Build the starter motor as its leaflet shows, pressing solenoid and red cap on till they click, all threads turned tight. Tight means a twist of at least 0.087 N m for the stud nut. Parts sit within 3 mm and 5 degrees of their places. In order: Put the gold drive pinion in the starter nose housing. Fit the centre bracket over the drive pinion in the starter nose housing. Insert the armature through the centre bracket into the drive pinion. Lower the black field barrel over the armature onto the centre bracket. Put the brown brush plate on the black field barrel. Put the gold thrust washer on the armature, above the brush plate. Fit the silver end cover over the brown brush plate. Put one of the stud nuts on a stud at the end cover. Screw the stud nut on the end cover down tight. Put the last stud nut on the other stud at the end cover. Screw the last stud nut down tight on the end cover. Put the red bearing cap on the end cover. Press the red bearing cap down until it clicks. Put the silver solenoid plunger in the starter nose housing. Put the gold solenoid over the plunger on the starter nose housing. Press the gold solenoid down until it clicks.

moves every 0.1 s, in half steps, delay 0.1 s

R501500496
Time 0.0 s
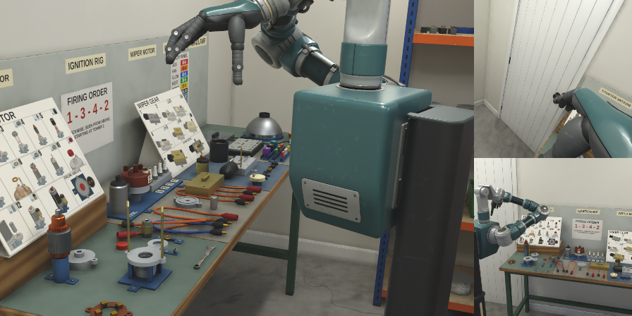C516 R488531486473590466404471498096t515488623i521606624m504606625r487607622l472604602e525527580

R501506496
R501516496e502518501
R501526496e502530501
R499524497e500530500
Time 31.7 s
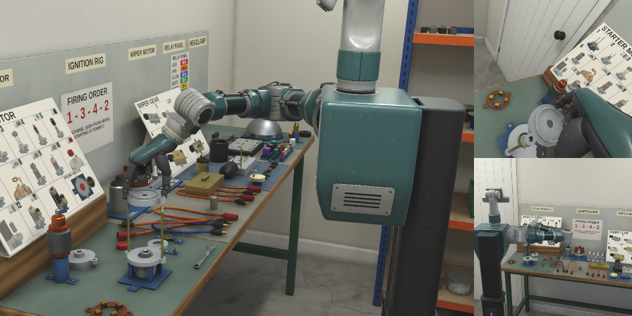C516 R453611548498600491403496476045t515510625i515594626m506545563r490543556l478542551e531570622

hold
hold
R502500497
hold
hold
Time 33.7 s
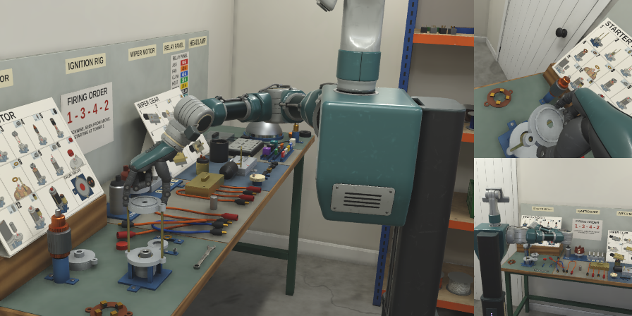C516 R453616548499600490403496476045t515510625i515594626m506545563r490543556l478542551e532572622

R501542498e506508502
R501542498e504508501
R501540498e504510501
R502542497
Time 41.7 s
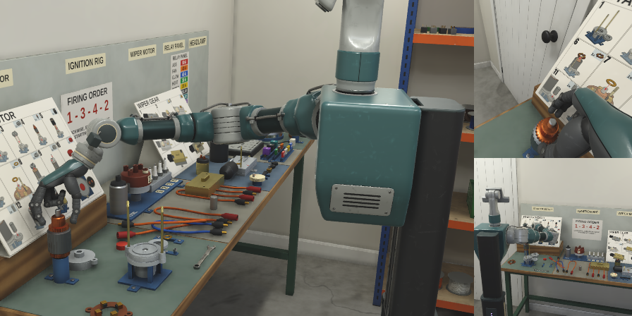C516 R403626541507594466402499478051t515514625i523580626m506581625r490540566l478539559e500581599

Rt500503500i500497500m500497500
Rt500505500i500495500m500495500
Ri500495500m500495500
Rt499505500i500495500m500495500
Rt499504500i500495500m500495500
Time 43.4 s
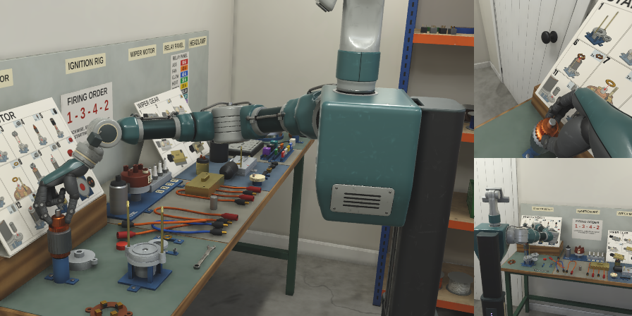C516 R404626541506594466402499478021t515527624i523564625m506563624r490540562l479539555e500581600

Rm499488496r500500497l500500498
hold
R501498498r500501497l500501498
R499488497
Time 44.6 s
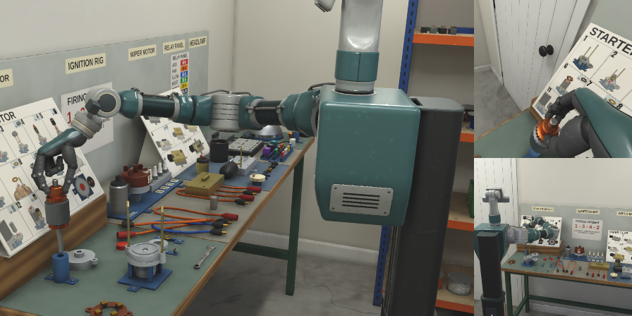C516 R403606542507594466402499478020t512529624i525564626m505564625r490542556l478542551e498573601

hold
hold
hold
R508488496500494500500
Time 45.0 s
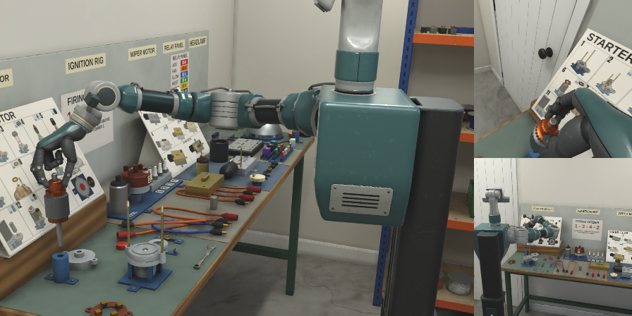C516 R403605542507594466402499478020t513529624i525564626m506564625r490543556l478542551e498572601

R516484491500486500500t509533486i496480492
R522486489500478500500e498496499
R529490486500472500500
R535492485500468500500
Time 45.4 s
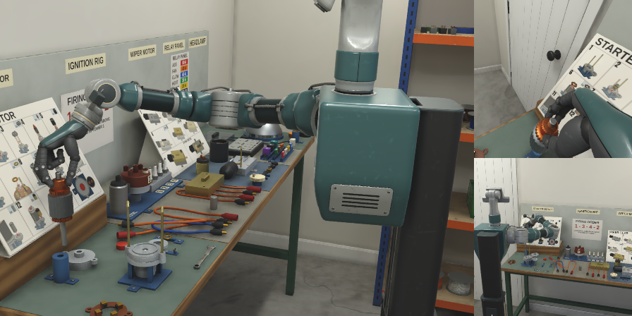C516 R407604540512594468407500464020t514528624i525564626m506564625r490543556l478542551e498572601

R537490482499464502500
R540492481499462502500t510533486i495480492m500488495
R541490480500460500500
R541492480500460500500
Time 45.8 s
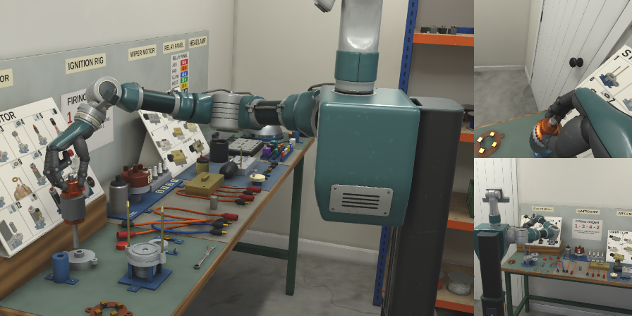C516 R415604537520594472420499440021t516528624i524565626m506563624r490543556l478542551e498574601

R538490480500462500500
R538492480500462500500e489500488
R538492480500462500500t504533486m500490496e489498488
R541492480500462500500e487500487
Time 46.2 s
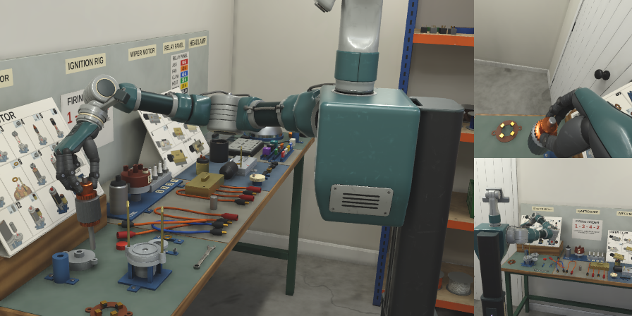C516 R423603533526594479439499420021t518528624i523565626m506562624r490543556l478542551e497575599

R541492480500462500500e486498485
R539490478500460500500
R539490478500460500500
R541492480501462498500
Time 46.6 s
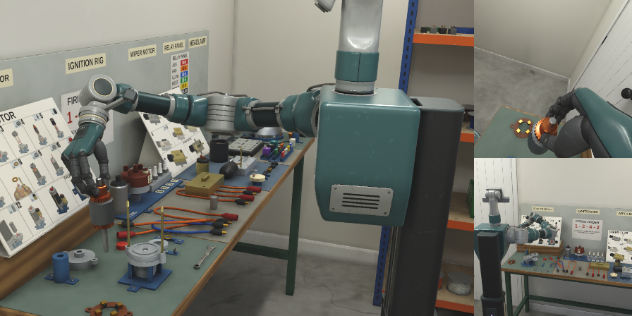C516 R432603530531594487465499406021t517528624i523565626m506563625r490543556l478542551e495575596

R540492481501462498500
R540492484498462499500
R540492488500464500500
R544494503500468500500t504533486
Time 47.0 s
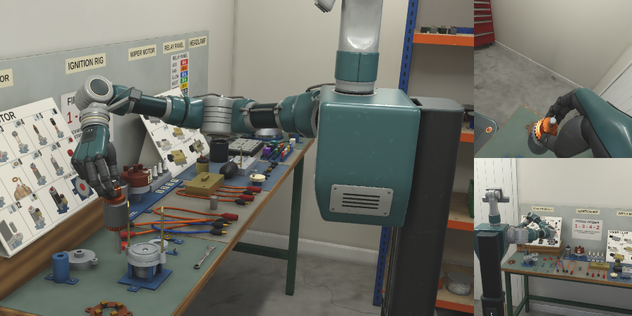C516 R440603528533594496491499400021t517528624i523565626m506563625r490543556l478542551e493576593

R543494522500472500500
R535498544500484500500e522500525
R529498556501494498500e529498532
R523500562e531498533
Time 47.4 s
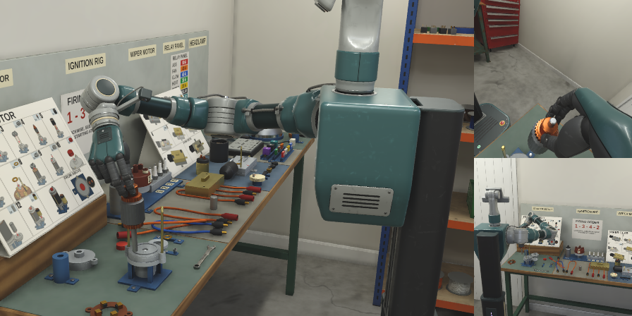C516 R447604536533594500504499400021t516528624i523565626m506563625r490543556l478542551e497576599

R520500555e528498529
R516502540e521496522
R511502527
R506500512t504533486
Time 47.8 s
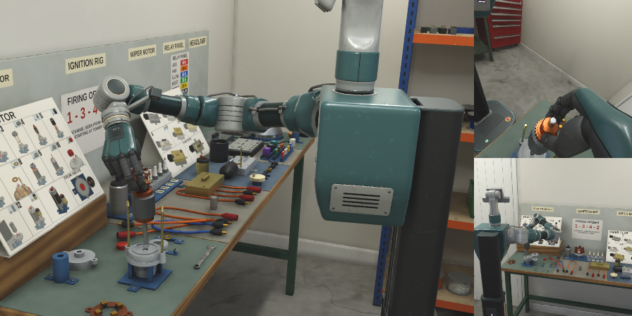C516 R450605546534594500504499400021t516528624i523565626m506563625r490543556l478542551e503576604

hold
hold
hold
hold
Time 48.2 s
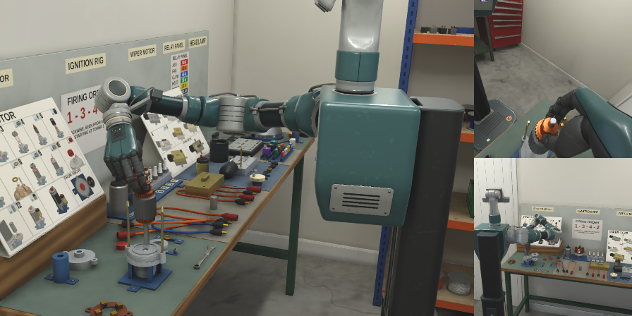C516 R450606547534594501504499400021t515528624i523565626m506563625r490543556l478542551e503576604

hold
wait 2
R502494497498500503500
R501494498495500504500
hold
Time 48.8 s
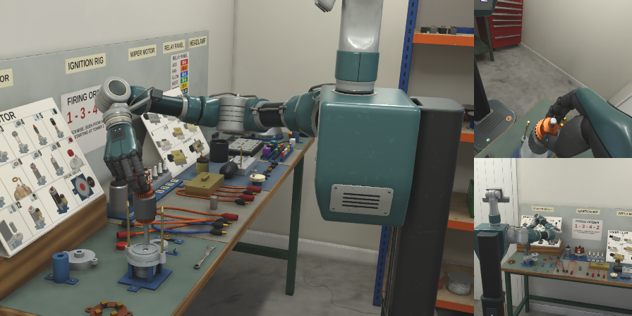C516 R450606547533595499504498400021t515528624i523565626m506563625r490543556l478542551e503577605

R501494498
R502494497
hold
hold
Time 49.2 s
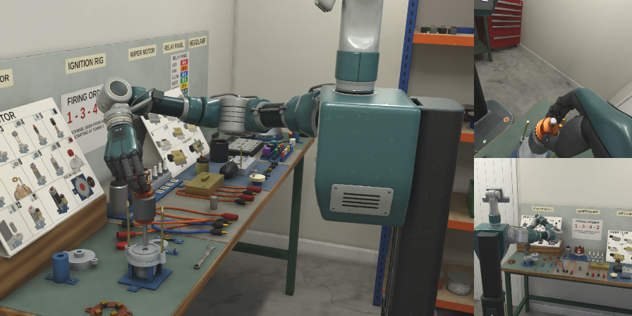C516 R450606547532595498504497400021t515528624i523565626m506563625r490543556l478542551e504577605

hold
R502496497
R502500497
R502504497499500502500
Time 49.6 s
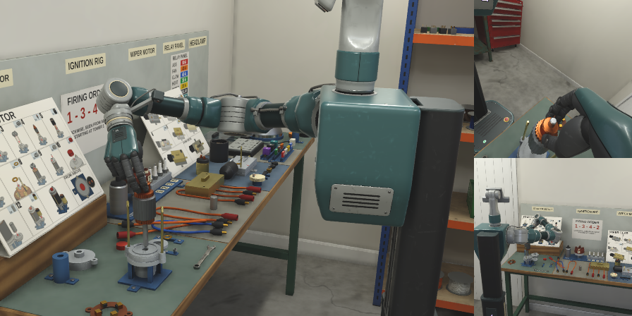C516 R450607547532595498504497400021t515528624i523565626m506563625r490543556l478542551e504577605

R501504498
R501504498
R501504496
R501504496
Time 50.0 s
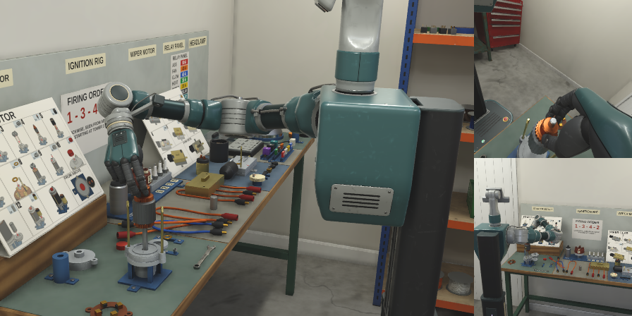C516 R450609547532595498504496400021t515528624i523565626m506563625r490543556l478542551e504579605

R502504497
R504502498
hold
hold
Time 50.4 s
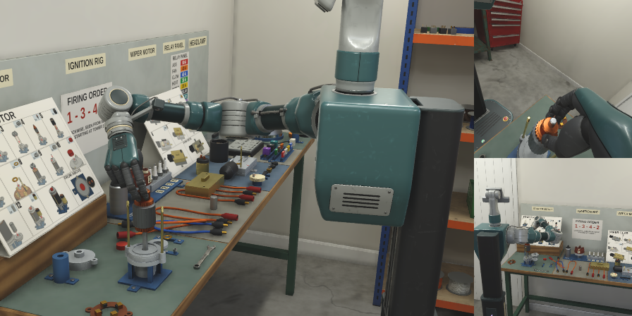C516 R450611547532595498504496400021t515528624i523565626m506563625r490543556l478542551e505579605

hold
R499510497
R499528497
R502542497
R502542497
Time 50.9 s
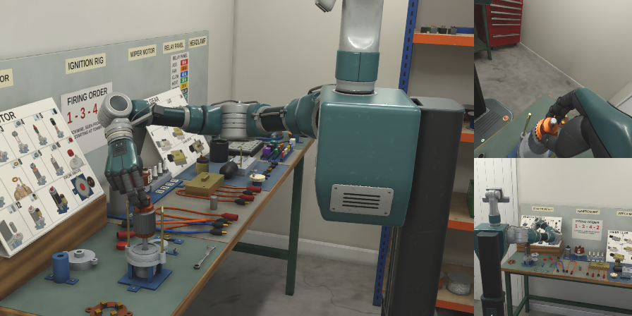C516 R450617547532595498504496400021t515528624i523565626m506563625r490543556l478542551e505582604

R502536497
R501524498
R502510497
R502500497
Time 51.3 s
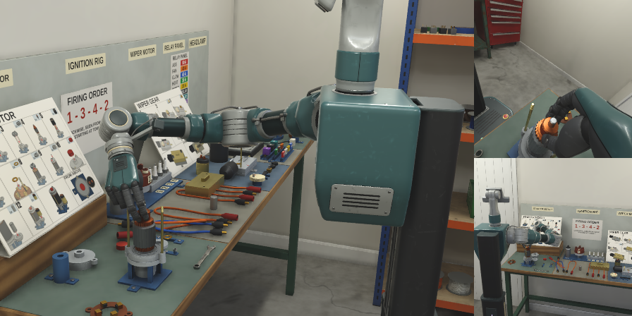C516 R450623547532595497504496400021t515528624i523565626m506563625r490543556l478542551e506585604

Ri497478491m500490496
hold
R501494498
hold
hold
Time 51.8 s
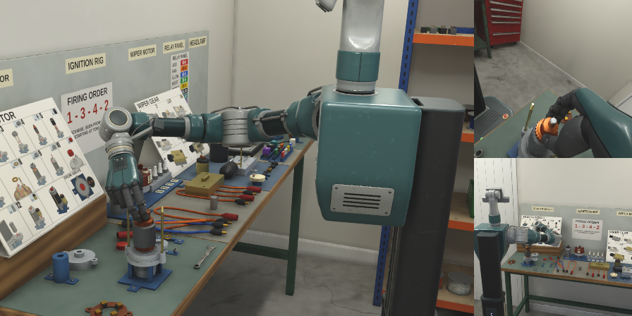C516 R450623547532595498505496400021t515528624i523565626m506563625r490543556l478542551e506585604

hold
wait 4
Rt505531488i498479492
R502498497t502516496i499490497m500495499
Rt500499500i499500500m500500501
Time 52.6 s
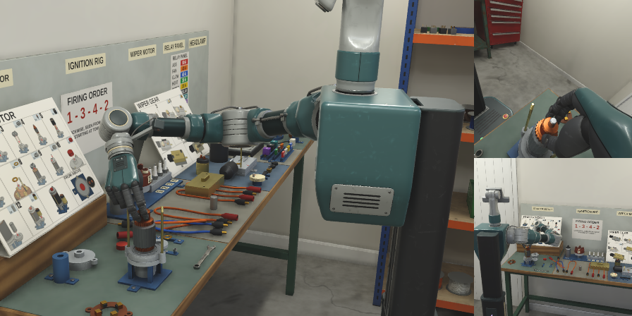C516 R450623547532595498504496400021t515528624i524565626m506563625r490543556l478542551e506585604

Ri499501500m500501500
Rt500499500i499502500m500502500
Rt500499500i500502500m500503500
Rt500498500i500503500m500504500
Rt500492499i500508500m500509500r500499502l500499501
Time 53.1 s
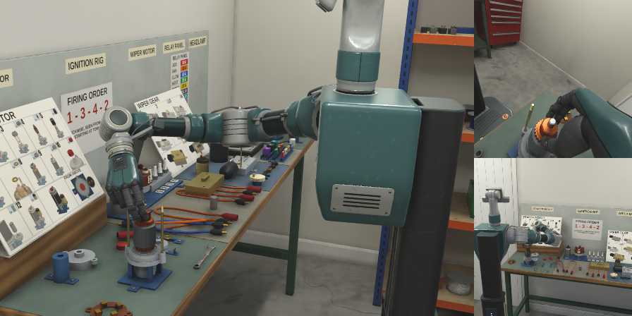C516 R450623547532595498504496400027t515525625i523567626m506566625r490543556l478542551e506585604

Rt500490500i500510500m500511500r500498506l501498505
Rt501493500r500498504l500498504
Ri501504499r500497504l501498506
Rm501501500r500498504
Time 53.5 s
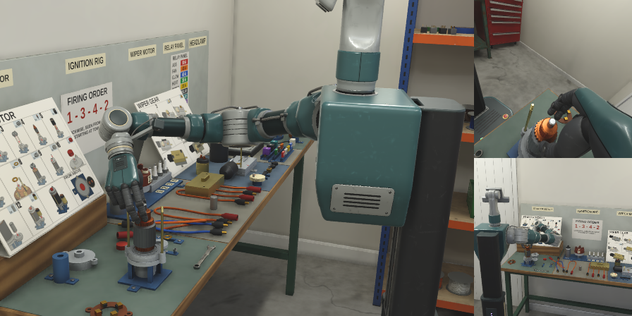C516 R450623547532595498504496400046t515516625i523577626m506577625r490541560l478540555e506585604

Rl501500504
R502492497l500500502
R502480497r500500502
R502470497r500501501
